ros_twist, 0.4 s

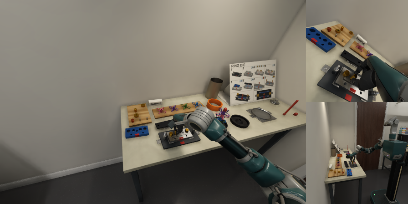R 493 -217 58, 3 4 -100, 100 5 3, 3, tips 15 33 124, 16 58 126, 6 44 67, -10 42 59, -21 40 53. Base. Head -11 38. Camera 137 -21 552, 77 -15 -62, -19 -98 0

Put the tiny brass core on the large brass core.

twist: {linear: {x: 0.001, y: 0.000, z: -0.027}, angular: {x: 0.00, y: -0.01, z: 0.00}}
gripper: {position: 0.000}
thumb: {thumb_x: 0.001, thumb_y: -0.009, thumb_z: 0.000}
index: {index_x: -0.001, index_y: 0.008, index_z: 0.003}
middle: {middle_x: 0.000, middle_y: 0.001, middle_z: 0.003}
ring: {ring_x: 0.000, ring_y: -0.003, ring_z: 0.007}
little: {little_x: 0.001, little_y: 0.000, little_z: 0.002}
cmd_vel: {linear: {x: 0.000, y: 0.000}, angular: {z: 0.000}}
head: {pan: 0.00, tilt: 0.00}
